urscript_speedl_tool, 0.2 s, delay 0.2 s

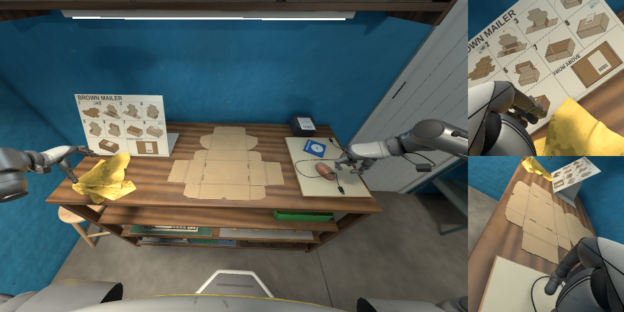R 432 484 366, -4 100 4, -93 -5 35, 15, tips 16 29 122, 18 72 123, 7 47 80, -11 43 71. L -608 501 397, 1 99 14, -3 14 -99, 104, tips 9 10 133, 25 -112 135, 6 -113 135, -11 -113 131. Base. Head 3 47. Camera 1432, 0 74 68, 100 0 0

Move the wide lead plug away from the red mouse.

speedl(in_tool([0.018, -0.057, 0.066, 0.10, 0.05, -0.57]), a=5) # right
rq_move(216) # right
set_thumb([0.000, 0.000, 0.000]) # right
set_index([0.000, 0.000, 0.000]) # right
set_middle([0.000, 0.000, 0.000]) # right
set_ring([0.000, 0.000, 0.000]) # right
speedl(in_tool([0.000, 0.000, 0.000, 0.00, 0.00, 0.00]), a=5) # left
rq_move(0) # left
set_thumb([0.000, 0.000, 0.000]) # left
set_index([0.000, 0.000, 0.000]) # left
set_middle([0.000, 0.000, 0.000]) # left
set_ring([0.000, 0.000, 0.000]) # left
set_base([0.000, 0.000, 0.00])
set_head([0.00, 0.00])
